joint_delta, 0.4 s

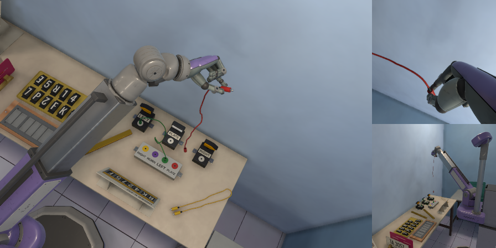R joints 25 129 262 -24 -64 -52, 689 -416 780, 1 -88 -47, 100 2 0, 0, tips 14 39 122, 16 62 122, 7 32 70, -8 29 64, -17 31 56. Torso joints 704. Camera 186 -455 1504, 43 8 -90, 48 -86 15

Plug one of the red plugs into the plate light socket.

R585474527533532481500t502514494i502486496m500500501r500500499l501500500
